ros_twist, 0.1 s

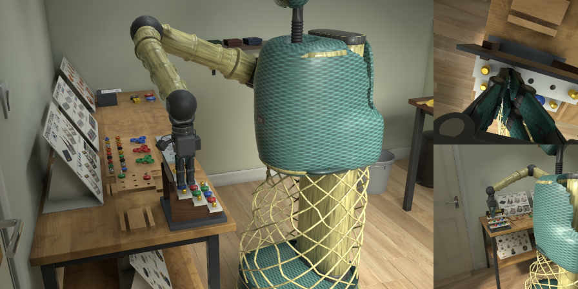R 599 226 136, 1 0 -100, -18 -98 0, 5. Base. Camera 1031 1366 711, -40 -84 -36, -90 44 -3

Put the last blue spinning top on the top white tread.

twist: {linear: {x: 0.000, y: 0.000, z: 0.000}, angular: {x: 0.00, y: 0.00, z: 0.00}}
gripper: {position: 0.018}
cmd_vel: {linear: {x: 0.000, y: 0.000}, angular: {z: 0.00}}
